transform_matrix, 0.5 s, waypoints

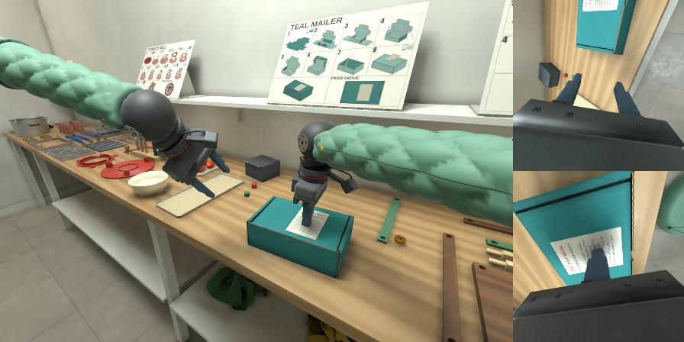R 833 -213 888, 0 7 -100, -100 3 0, 0. L 737 -18 1001, 57 -16 -80, -80 9 -59, 60. Base. Camera 354 -344 1229, 80 46 -39, 48 -88 -3
right matrix: -0.029 -1.000 0.002 0.833 -0.997 0.030 0.071 -0.213 -0.071 0.000 -0.997 0.888; gripper: 0.000
left matrix: -0.171 -0.803 0.571 0.737 -0.982 0.095 -0.161 -0.018 0.075 -0.589 -0.805 1.001; gripper: 0.060
base: 0.000 0.000 0.000

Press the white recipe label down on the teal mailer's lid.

right matrix: -0.029 -1.000 0.000 0.806 -0.997 0.029 0.072 -0.212 -0.072 0.002 -0.997 0.895
